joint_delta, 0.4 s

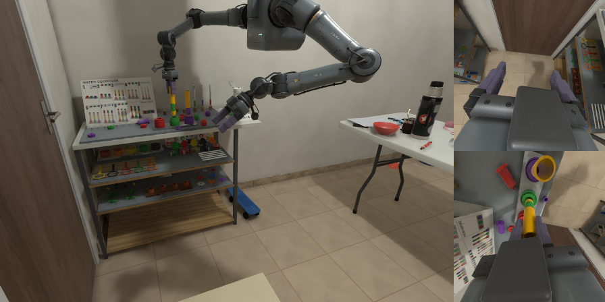R joints 94 47 -115 98 -68 0 -68, 484 -290 1045, 0 0 -100, -48 88 0, 27. L joints -47 43 -2 135 10 -38 36, 357 320 1024, 78 0 -62, 0 -100 0, 94. Torso joints 590. Base. Camera 584 1218 1326, -25 -88 -41, -96 28 0

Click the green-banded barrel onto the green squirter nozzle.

R489500497494509494494473 B500500500
